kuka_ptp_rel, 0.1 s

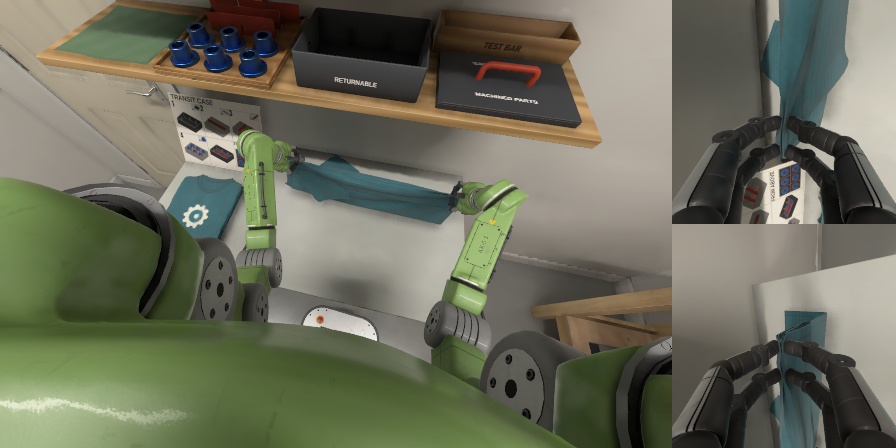R joints 11 -19 60 69 160 90 -37, 601 -269 234, 58 0 -82, -82 0 -58, 1, tips 18 -10 145, 18 7 143, -18 8 144, -18 -9 145. L joints 20 -2 32 88 42 -100 13, 602 328 235, 58 -1 -81, -81 0 -59, 2, tips 18 9 144, 18 -9 145, -18 -11 145, -18 8 144. Torso joints 845. Base. Camera 93 17 871, 43 12 -90, 27 -96 0

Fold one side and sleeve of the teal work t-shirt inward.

R: PTP_REL {A1 0.04, A2 -0.11, A3 0.05, A4 0.10, A5 0.00, A6 0.05, A7 -0.06}
R: GRIP(0.0)
L: PTP_REL {A1 0.06, A2 -0.11, A3 0.11, A4 0.12, A5 0.10, A6 -0.16, A7 0.04}
L: GRIP(0.0)
